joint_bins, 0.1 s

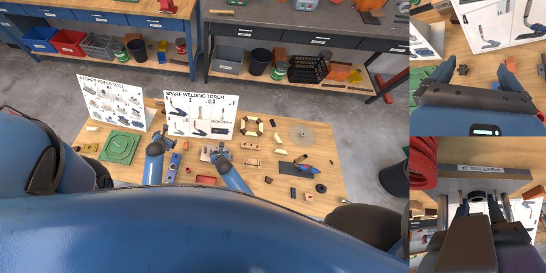R joints -39 -13 91 -18 -41 -151, 416 -4 43, 61 22 -76, -34 94 0, 44. L joints 11 -24 117 0 -53 150, 422 282 138, 63 13 -76, -21 -92 -33, 94. Torso joints 832. Base. Camera 91 10 916, 43 7 -90, 17 -99 0

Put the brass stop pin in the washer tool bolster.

128 128 129 128 127 128 119 128 128 128 128 128 128 255 128 128 128 128
